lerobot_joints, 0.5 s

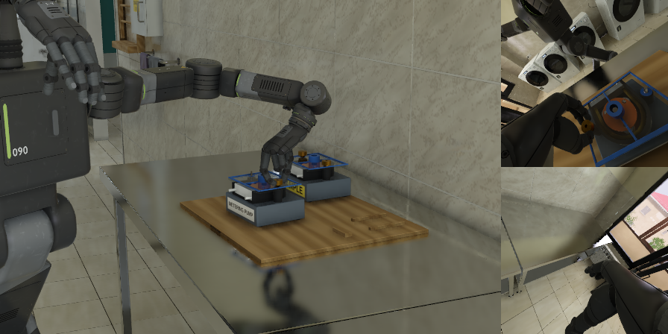R joints 113 42 -66 97 -99 105 -129, 462 -197 451, 0 0 -100, 100 0 0, 96, tips 15 -12 123, 21 106 124, 4 106 125, -13 107 122, -28 104 102. L joints 74 91 -82 75 122 -104 -126, 255 567 123, 1 0 -100, 36 93 0, 17, tips 16 -31 124, 24 -63 125, 6 -64 125, -10 -43 56, -22 -42 51. Torso joints 360. Camera 1435 -937 616, -63 74 -23, 77 64 -2
{"right_j1.pos": 112.7, "right_j2.pos": 42.3, "right_j3.pos": -65.7, "right_j4.pos": 96.8, "right_j5.pos": -99.3, "right_j6.pos": 105.2, "right_j7.pos": -129.0, "right_grip.pos": 100, "right_thumb_x.pos": 14.9, "right_thumb_y.pos": -12.0, "right_thumb_z.pos": 123.1, "right_index_x.pos": 21.1, "right_index_y.pos": 105.6, "right_index_z.pos": 124.2, "right_middle_x.pos": 3.9, "right_middle_y.pos": 106.3, "right_middle_z.pos": 125.3, "right_ring_x.pos": -12.6, "right_ring_y.pos": 106.7, "right_ring_z.pos": 121.6, "right_little_x.pos": -28.2, "right_little_y.pos": 104.4, "right_little_z.pos": 102.2, "left_j1.pos": 74.2, "left_j2.pos": 91.5, "left_j3.pos": -82.2, "left_j4.pos": 74.9, "left_j5.pos": 122.0, "left_j6.pos": -104.3, "left_j7.pos": -126.3, "left_grip.pos": 18, "left_thumb_x.pos": 15.6, "left_thumb_y.pos": -31.1, "left_thumb_z.pos": 123.7, "left_index_x.pos": 23.8, "left_index_y.pos": -63.1, "left_index_z.pos": 125.1, "left_middle_x.pos": 6.1, "left_middle_y.pos": -63.6, "left_middle_z.pos": 124.7, "left_ring_x.pos": -9.9, "left_ring_y.pos": -43.0, "left_ring_z.pos": 55.8, "left_little_x.pos": -21.8, "left_little_y.pos": -41.8, "left_little_z.pos": 50.9, "t1.pos": 359.6}

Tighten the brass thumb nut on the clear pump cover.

{"right_j1.pos": 112.7, "right_j2.pos": 42.3, "right_j3.pos": -65.7, "right_j4.pos": 96.8, "right_j5.pos": -99.3, "right_j6.pos": 105.2, "right_j7.pos": -129.0, "right_grip.pos": 100, "right_thumb_x.pos": 14.9, "right_thumb_y.pos": -12.0, "right_thumb_z.pos": 123.1, "right_index_x.pos": 21.1, "right_index_y.pos": 105.6, "right_index_z.pos": 124.3, "right_middle_x.pos": 3.9, "right_middle_y.pos": 106.3, "right_middle_z.pos": 125.3, "right_ring_x.pos": -12.6, "right_ring_y.pos": 106.7, "right_ring_z.pos": 121.6, "right_little_x.pos": -28.2, "right_little_y.pos": 104.3, "right_little_z.pos": 102.2, "left_j1.pos": 73.9, "left_j2.pos": 88.0, "left_j3.pos": -80.6, "left_j4.pos": 75.1, "left_j5.pos": 115.0, "left_j6.pos": -111.4, "left_j7.pos": -138.0, "left_grip.pos": 3, "left_thumb_x.pos": 14.9, "left_thumb_y.pos": -35.0, "left_thumb_z.pos": 122.9, "left_index_x.pos": 23.3, "left_index_y.pos": -60.0, "left_index_z.pos": 124.3, "left_middle_x.pos": 6.1, "left_middle_y.pos": -62.5, "left_middle_z.pos": 123.8, "left_ring_x.pos": -10.3, "left_ring_y.pos": -42.6, "left_ring_z.pos": 55.8, "left_little_x.pos": -21.4, "left_little_y.pos": -41.7, "left_little_z.pos": 51.2, "t1.pos": 359.7}
